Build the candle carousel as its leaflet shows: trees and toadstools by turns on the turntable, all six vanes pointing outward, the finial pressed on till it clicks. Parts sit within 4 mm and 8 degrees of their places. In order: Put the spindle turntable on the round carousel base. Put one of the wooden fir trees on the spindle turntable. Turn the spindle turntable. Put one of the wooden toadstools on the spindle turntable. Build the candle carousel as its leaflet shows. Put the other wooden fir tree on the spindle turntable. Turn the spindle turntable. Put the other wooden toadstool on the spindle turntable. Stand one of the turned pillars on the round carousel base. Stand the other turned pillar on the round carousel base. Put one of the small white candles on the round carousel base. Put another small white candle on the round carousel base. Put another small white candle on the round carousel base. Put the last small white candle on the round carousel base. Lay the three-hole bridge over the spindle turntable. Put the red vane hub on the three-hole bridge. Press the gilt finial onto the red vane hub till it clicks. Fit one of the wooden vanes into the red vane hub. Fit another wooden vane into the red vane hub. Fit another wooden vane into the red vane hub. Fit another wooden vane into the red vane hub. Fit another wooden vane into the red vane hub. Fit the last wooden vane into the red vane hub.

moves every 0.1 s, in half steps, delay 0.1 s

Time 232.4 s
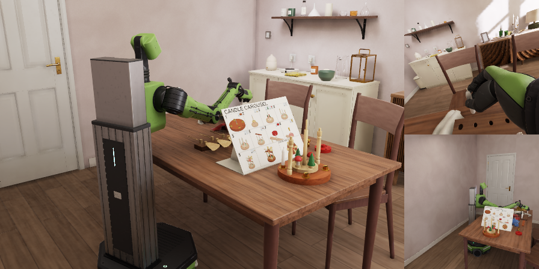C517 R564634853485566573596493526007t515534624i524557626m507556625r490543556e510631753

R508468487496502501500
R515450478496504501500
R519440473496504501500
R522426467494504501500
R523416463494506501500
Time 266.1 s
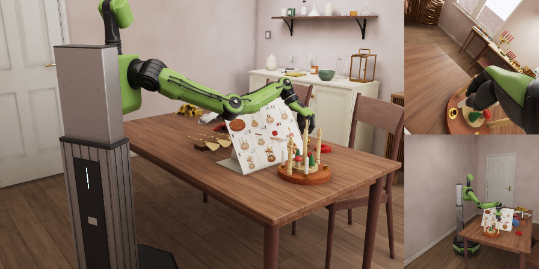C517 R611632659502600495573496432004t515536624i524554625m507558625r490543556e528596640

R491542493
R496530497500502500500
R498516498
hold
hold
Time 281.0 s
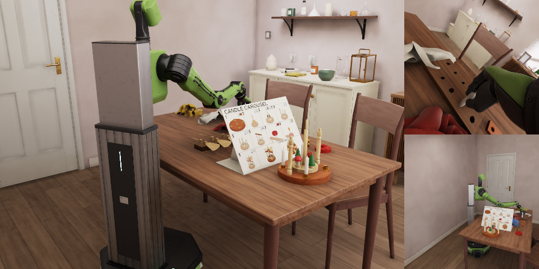C517 R562651827503600504556495583005t515536624i524557626m506554625r490541560e513608740

R500476500
R506462499500502500500
R514454498500504500500r500501498
R536448495498508500500
R558444496498512500500
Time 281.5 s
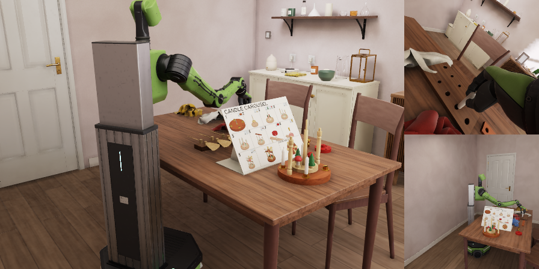C517 R564642827503600504557495582005t515536624i524557626m506554625r490542556e515604742

R574442498500514500500
R578444498500512500500
R570448495500510500500
R559452492500508500500
R545462490500506500500
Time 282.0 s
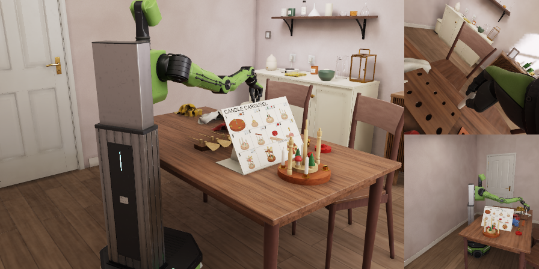C517 R582629827503600503565496576005t515536624i524557626m506554625r490543556e524587745

R535470487500504500500
R517484492
hold
hold
Ri498492497m500497499 B500500499
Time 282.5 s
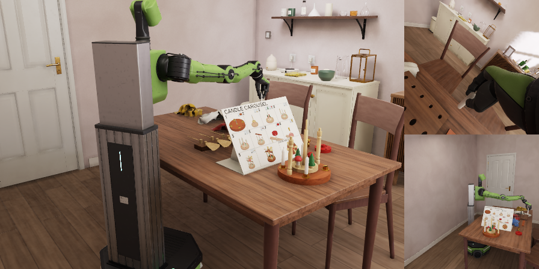C517 R589623825503600503568496574005t515536624i524557626m506554625r490543556e528576746

B501500492
B504500478
R504500497 B507500463
B509500449
R504500497 B511499438
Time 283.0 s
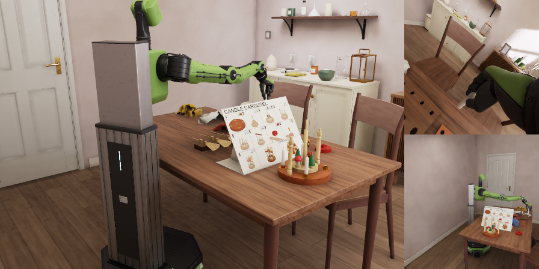C517 R597623817503600503572496570005t515536624i523557626m506554625r490543556e532577741

R502498498502502500500 B512499431
B513499428
R498500500500500500500 B513499427
R500500500 B512499429
B511499435
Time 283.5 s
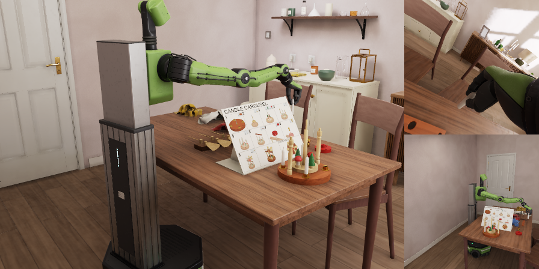C517 R631623771504600502588495547005t515536624i523557626m506554625r490543556e548577714

B510499445
R498498502 B508500457
B505500471
R496498503 B502500486
R496498503
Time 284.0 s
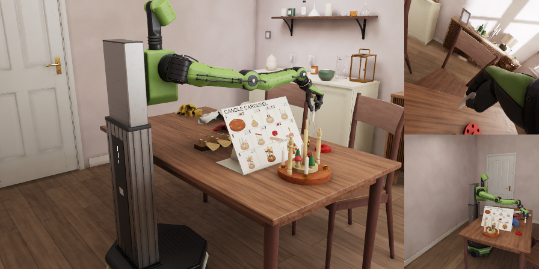C517 R645623741504600501595496532005t515536624i523557626m506554625r490543556e553577701

hold
hold
hold
hold
hold
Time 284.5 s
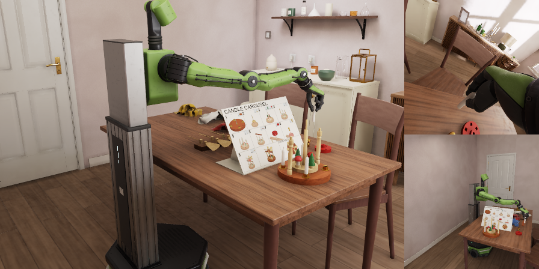C517 R644623740504600501595495531005t515536624i523557626m506554625r490543556e553578700

R502484498
R503468490500502500500
R508458473502508500500
R514462452502512500500
R519468429502516500500
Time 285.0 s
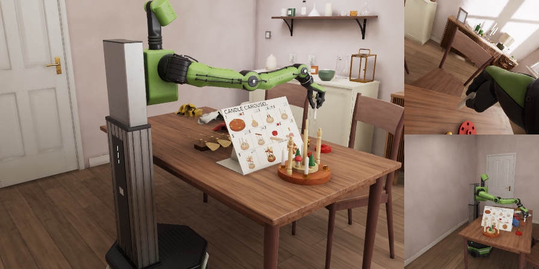C517 R645617737505600502596495529005t515536624i523557626m506554625r490543556e553577699

R519474415500520500500
R516476405500522500500
R513476401500524500500
R509478400500526500500
R505480398500526498500
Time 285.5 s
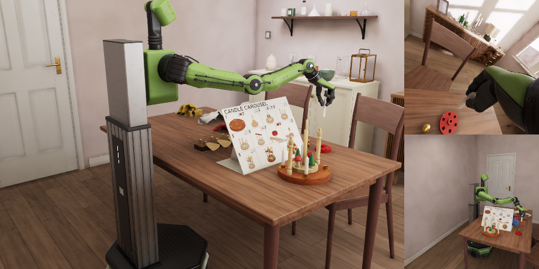C517 R650610715505600501599495511005t515536624i523557626m506554625r490543556e556580688

R498480397500526498500
R494482396500528500500
R488482399500530500500
R485484399500530500500
R479488400500532500500
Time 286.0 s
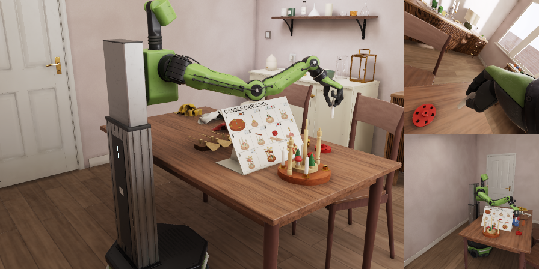C517 R650604685507600501598494483005t515536624i523557626m506554625r490543556e557586671

R475490400500532500500
R469494405500532500500
R466500410500534500500
R465506418500534500500
R464510424500534500500
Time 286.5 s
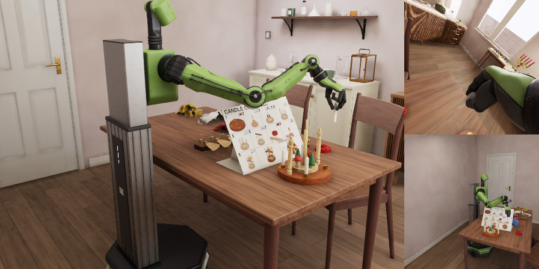C517 R643603660507600499588493454005t515536624i523557626m506554625r490543556e554591656

R462518430500534500500
R463526436498534500500
R464536442500534500500
R465546446500534500500
R467562452500532500500
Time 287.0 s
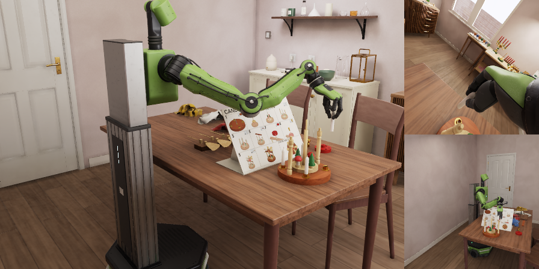C517 R635608644507600497572493431005t515536624i523557626m506554625r490543556e549595646

R470574456500532500500
R475582465500526500500
R480582474500518500500t501509497i499491496m500498499
R488572483500510500500
R493560491
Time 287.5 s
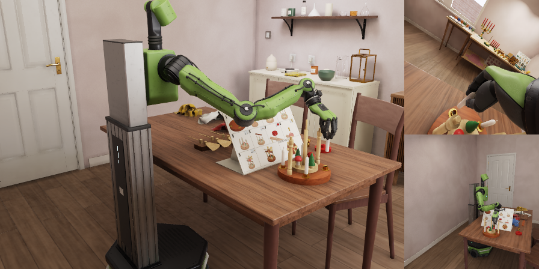C517 R628630633506600495551492414005t514535624i524556625m506554625r490543556e542603639

R496546497
R498534500
R500518500t502507499i498495499m500499500
hold
hold
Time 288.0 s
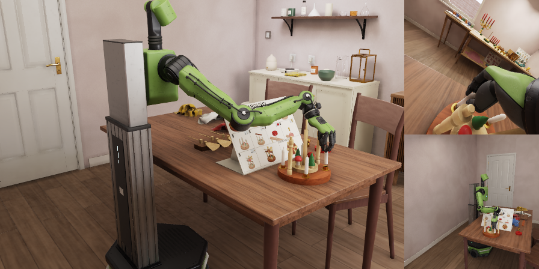C517 R627639632506600495550493414005t514535624i524556625m506555625r490543556e540606639

Rt502507498r500500501
hold
hold
hold
hold
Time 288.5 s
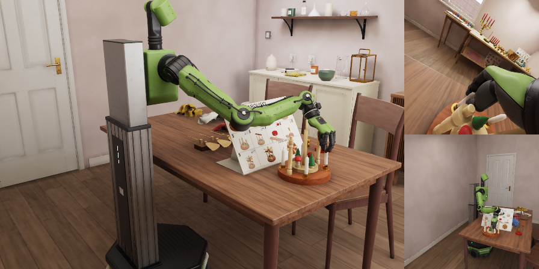C517 R628639632506600495551493414005t514535624i524557626m506555626r490543556e540606639

R498498502
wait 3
R500502500
R500504498500500502500
R500504498
R500504500500500502500
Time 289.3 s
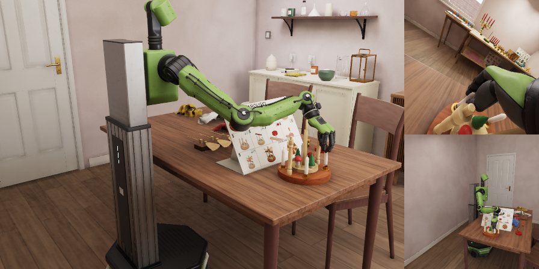C517 R627639632506600495551493414005t514535624i524557626m506555626r490543556e540606639

R500506500
R500506500500500502500
R500508500
R500506500
R500508500
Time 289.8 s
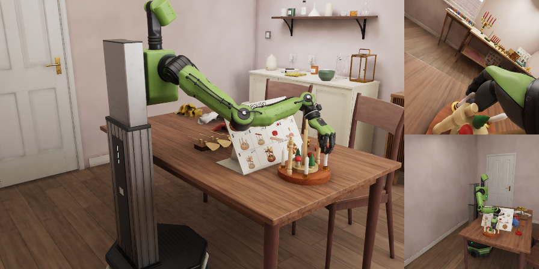C517 R627641632504600495551494414005t514535624i524557626m506555626r490543556e540606639

R500508500
R498510502500498500500
R498510502
R500510500
R500510500
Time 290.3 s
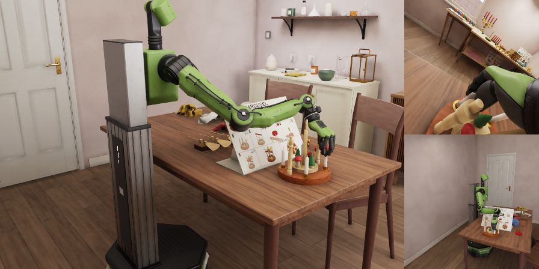C517 R627643632504600495551494414005t514535624i524557626m506555626r490543556e540607639

R500510500500498500500
R500510500
R498508500
hold
Rt503508498i499492497m500498499
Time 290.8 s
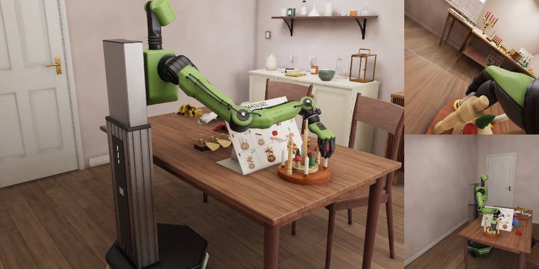C517 R627645632505600495552494415005t514535624i524557626m506555626r490543556e539608640

Rt503509497m500497499r500501499
Rt502510497i498492497
R500500500
hold
hold
hold
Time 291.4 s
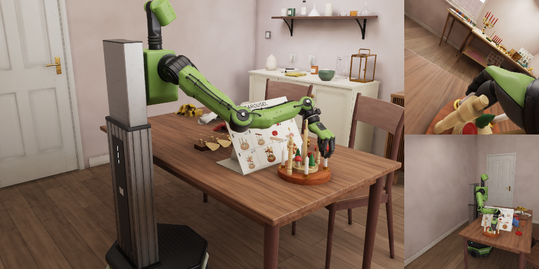C517 R627645632504600495552494415005t515535624i524557626m506554626r490544556e539608640

R500500500
hold
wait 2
Rt502507498i499494498m500498499
Rt501502500i500498500m500499500
Rt500499500i500501500m500501500
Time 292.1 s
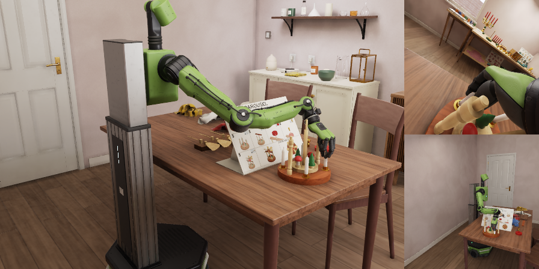C517 R627645632504600495552494415005t515535624i524557626m506554626r490544556e539608640

Rt500498500i499502500m500503500
Rt500497500i499503500m500504500
Rt500496500i500505500m500506500
Rt500492500i500509500m500511500r500498504
Rt500495500m500509500r500499505
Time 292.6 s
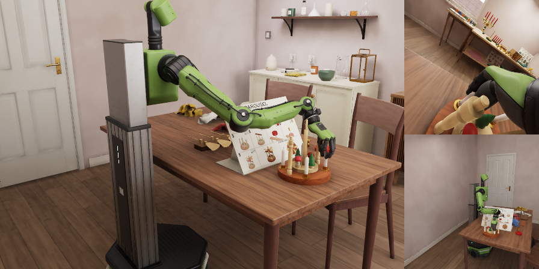C517 R627646632504600495552494415013t515531624i524561626m506559626r490544556e539608640

Rr500499505
Ri500501500m500501500r500499505
Ri500500499r500499505
Rr500499504
R500498500r500499502
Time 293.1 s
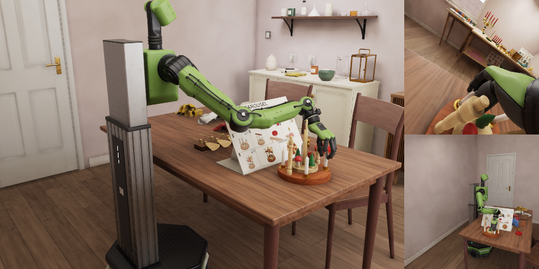C517 R627646632504600495552494415026t515526624i524568626m506568626r490541564e539608640

R500492500
R498482500500502500500
R498470502500504500500
R500464500500504500500
R500462500500504500500
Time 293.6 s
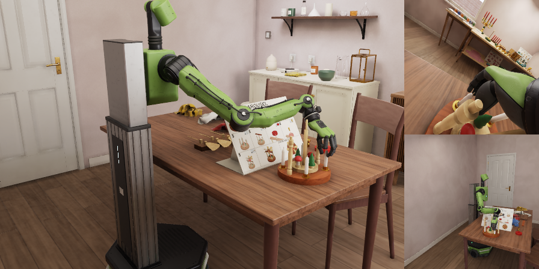C517 R627641632504600495551494414026t515526624i524568625m506568626r490540566e540606639

R500466500
R500480500
hold
hold
hold
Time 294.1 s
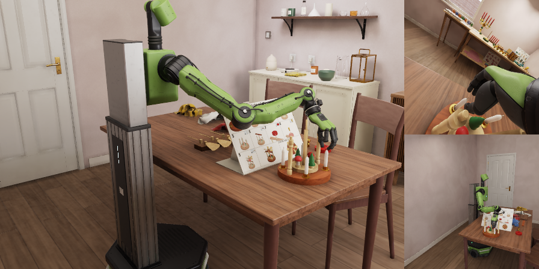C517 R627636632504600495549494413026t515526624i524568625m506568626r490540566e542604639

hold
R508484499502502500500t500495500i500504500m500505499
R518468500506502499500t500489500i500511500m500511499
R529454506510502501500m500510500
R537450517517500504500
R540450539521494509500
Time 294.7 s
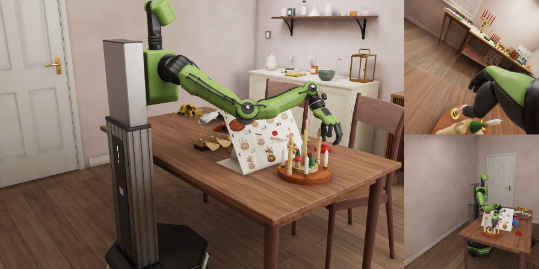C517 R632628633504600501548499412046t514517624i524578625m506578625r490540566e545600642

R536456560524486513500
R531466579522478511500
R526474591517474510500
R521480598515470508500
R518484603511468507500
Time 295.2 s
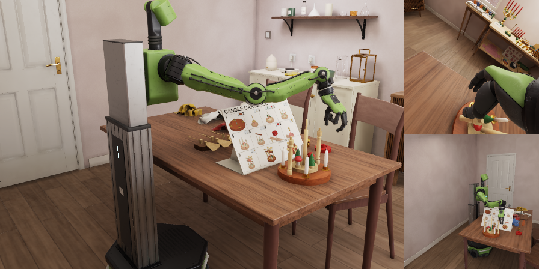C517 R640619656489597520563523426048t514516624i524579625m506578625r490540566e557583660

R512488605509466505500
R508492606506466503500
R506494606504466501500
R502498607504466501500
R500500605502466500500
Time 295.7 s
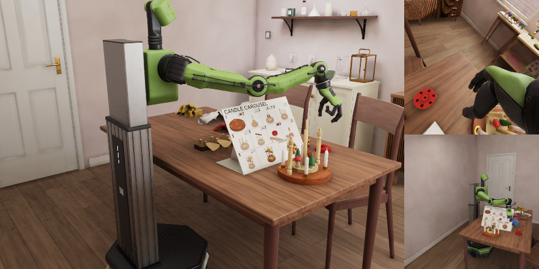C517 R641617684479596521582529451048t514516624i524579625m506578625r490540566e559578674

R498502605502466498500
R494504606502466498500
R490508604500466498500
R486510605499464496500
R484512605499464496500
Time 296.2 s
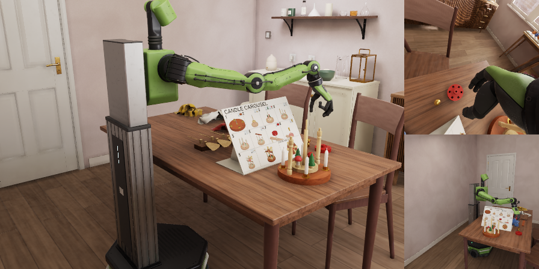C517 R639618708476596515593527476048t514516624i524579625m506578625r490540566e557577685

R480514606499466494500
R476516604501466494500
R471520603501466494500
R469522603501468494500
R465524602501468492500
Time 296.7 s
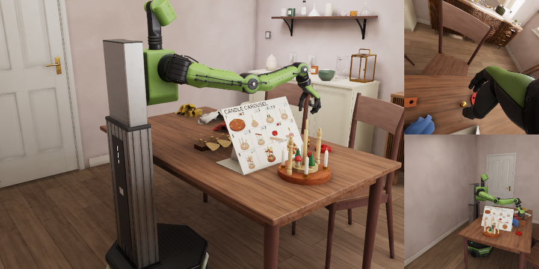C517 R632623735477597506597522507048t514516624i524579625m506578625r490540566e553580698

R461524600501468492500
R458524596501468492500
R456526595503468490500
R452526595505470489500
R448528594505470489500
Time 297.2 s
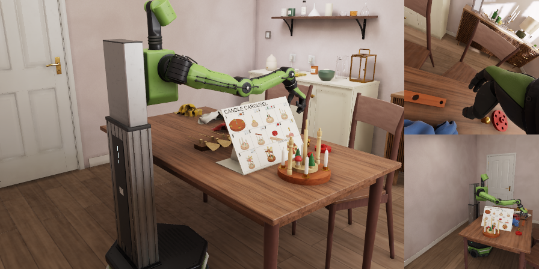C517 R621630760484599502592514536048t514516624i524579625m506578625r490540566e546586709

R447526588505470489500
R447526584505472489500
R451522573507476489500
R456518562507480491500
R462516549505484491500
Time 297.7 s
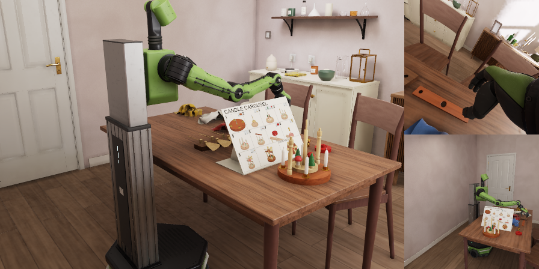C517 R608636782493600504581503558048t514516624i524579625m506578625r490540566e537594718

R473510538503488494500
R485508520501494496500
hold
R498500500500500500500
hold
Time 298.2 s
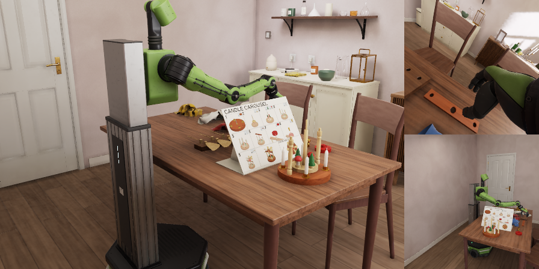C517 R603638788497600506576499565048t514516624i524579625m506578625r490540566e532597720

R498500500
R498510500e500510500
R500526500e500526500
R500542500e500540500
R502552500e500546500
R500554500e500546500
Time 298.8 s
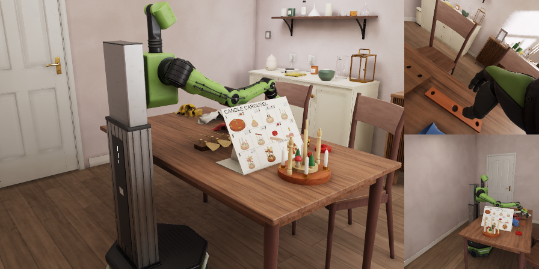C517 R603643788497600506576499565048t514516624i524579625m506578625r490540566e532602720

R500548500e500544500
R500542500e500542500
R500534500e500542500
R500522500e500536500
hold
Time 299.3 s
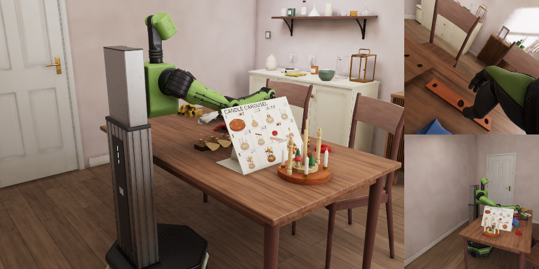C517 R603656788497600506576499565048t514516624i524579625m506578625r490540566e532614720

hold
hold
hold
hold
R494502503500500502500
R491502505498498502500
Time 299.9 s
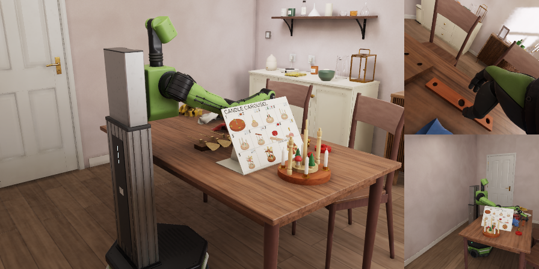C517 R603657788497600506576499565048t514516624i524579625m506578625r490540566e532616720

R491506505
R496510503
hold
R500504500
hold
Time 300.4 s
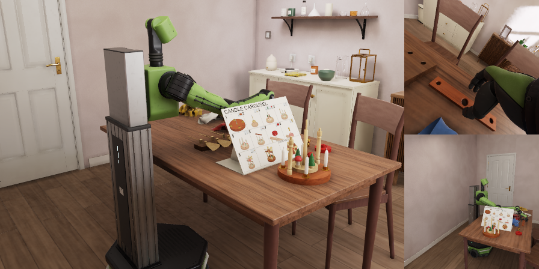C517 R601658789495600505576500565048t514516624i524579625m506578625r490540566e532616721

hold
hold
R498508500
R496518501500500500500
R496526501
R498528500
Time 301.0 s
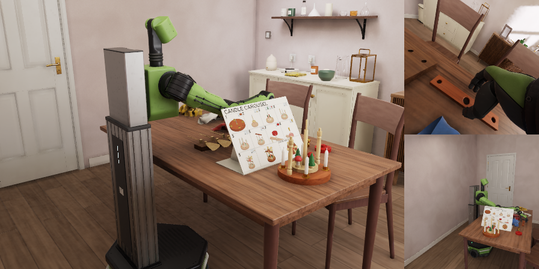C517 R601661789495600505576500565048t514516624i524579625m506578625r490540566e532617721

R498524500
R500518500
R500510500
hold
hold
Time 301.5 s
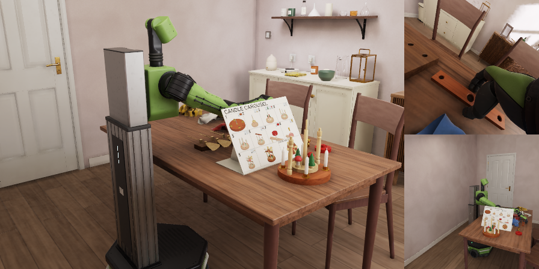C517 R601666789495600505576500565048t514516624i524579625m506578625r490540566e531617721

Rt501507500i500495500m500495500
hold
Rt500506500i500495500m500495500
Rt500504500i500496500m500495500
Rt500504500i500496500m500495500
Rt500504500i500496500m500495500
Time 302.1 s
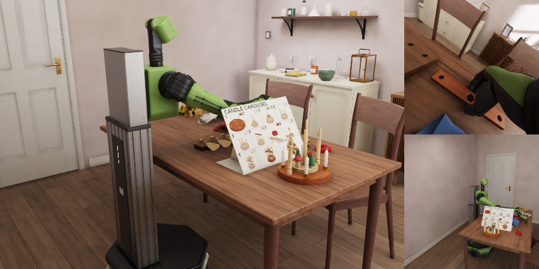C517 R601666789495600505576500565033t515524625i524572625m506571625r490540566e531617721

Rt500504500i500496500m500495500
Rt500501500i500499500m500499500
Rt500507498i500498499m500498498r500500499
Rt501513497i499496499m500495498r500500497
Rt501515496i499494499m500494498
Rm499493498r500500497
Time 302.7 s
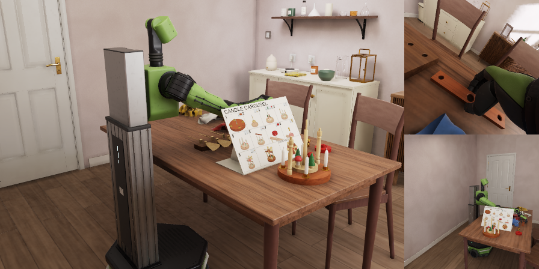C517 R601666789495600505576500565028t515526624i524570625m507569625r490540564e531617721

Ri499492499m499492498r500500497
Rr500500497
Rr500500497
hold
Rr500501497
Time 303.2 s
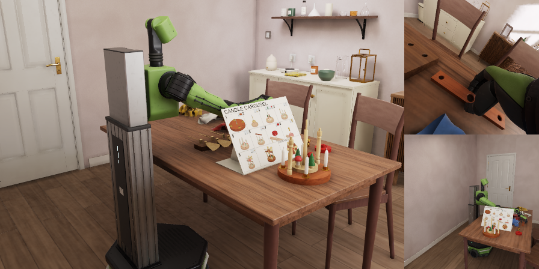C517 R601666789495600505576500565027t515526624i523569626m506568625r490540559e531617721

R500496500
R500490500
R500482500r500501499
R500478500
R500484500
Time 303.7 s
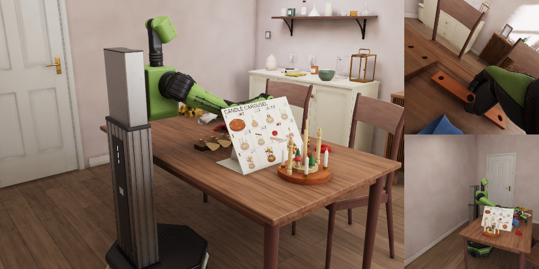C517 R601663789495600505576500565027t515526624i523569626m506568625r490542556e531617721

R500492500r499501499
hold
hold
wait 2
R509488491500504500500
R519476479500508500500
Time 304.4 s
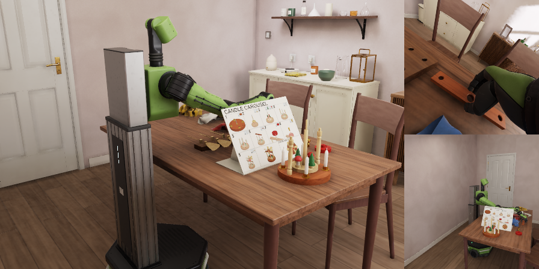C517 R601662789495600505576500565027t515526624i523569626m506568625r489543555e531617721

R528462466500510500500
R531456460500512500500
R534454453502514498500
R532456451502514498500
R528466456500514500500
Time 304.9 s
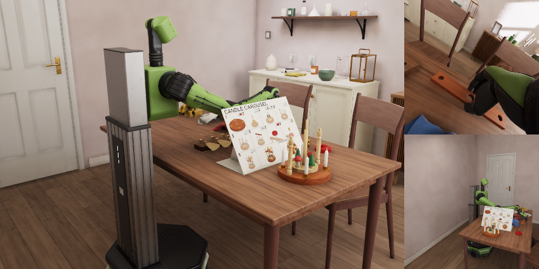C517 R609651779497600507582499557027t515526624i523569626m506568625r489543555e535617717

R526474468500510500500
R516488484500506500500
R505496493
hold
hold
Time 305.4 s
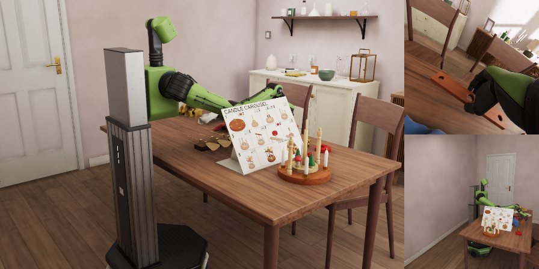C517 R613647773497600507586499551027t515526624i523569626m506568625r489543555e537617714

hold
R500492500e500492500
R500478500e500480500
R500464500e500466500
R500452500e500458500
R500448500e500456502
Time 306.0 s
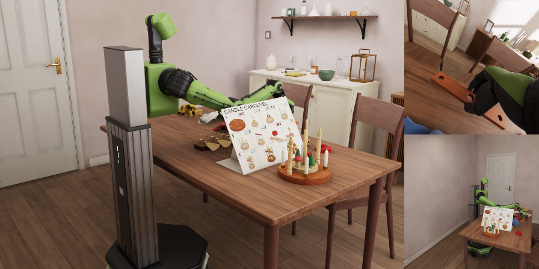C517 R613641773497600507586499551027t515526624i523569626m506568625r489543555e538613714

R500454500e500458500
R500460500e500460500
R500462500e500462500
R498462500e500462500
R498460500e498460500
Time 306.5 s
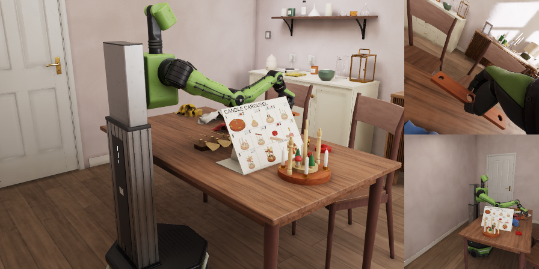C517 R613630773497600507586499551027t515526624i523569626m506568625r489543555e538601714

R500456502e500456500
R500460502e500460500
R500464500e500464500
R500464500e498464500
R500466500e498464498
